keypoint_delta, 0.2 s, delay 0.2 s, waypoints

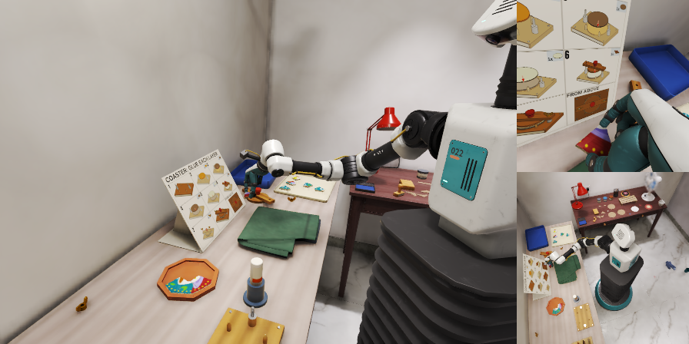R -23 461 1033, -17 98 -12, -37 5 93, 24, tips 15 20 124, 15 73 125, 6 44 64, -10 41 58, -21 41 52. Base. Camera 588, 1 34 94, 100 -4 0

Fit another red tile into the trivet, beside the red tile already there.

R477510454500499507503498473t501508499i501492499m500500500r500499501l500499501 B500500500
